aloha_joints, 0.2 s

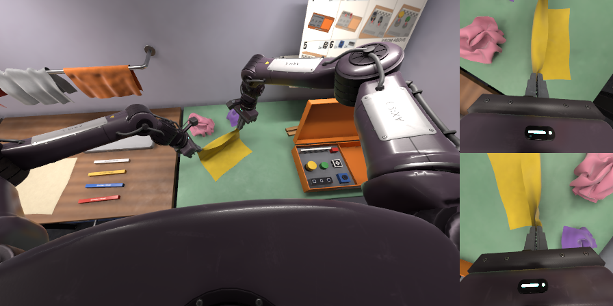R joints 91 17 -119 63 -59 25 22, 569 -100 122, -10 19 -98, 88 47 0, 2. L joints 70 50 -93 108 -52 -14 78, 464 98 123, 19 -36 -91, -88 -47 0, 2. Torso joints 798. Base. Head -6 62. Camera 121 -6 710, 47 -5 -88, -10 -99 0
[1.230, 0.873, -1.616, 1.893, -0.909, -0.246, 1.361, 0.02, 1.594, 0.298, -2.078, 1.103, -1.036, 0.439, 0.389, 0.02, 0.798, 0.000, 0.000, 0.000, -0.101, 1.079]

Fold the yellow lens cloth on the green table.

[1.230, 0.873, -1.616, 1.893, -0.909, -0.246, 1.362, 0.01, 1.594, 0.298, -2.078, 1.102, -1.037, 0.439, 0.388, 0.04, 0.798, 0.000, 0.000, 0.000, -0.101, 1.079]
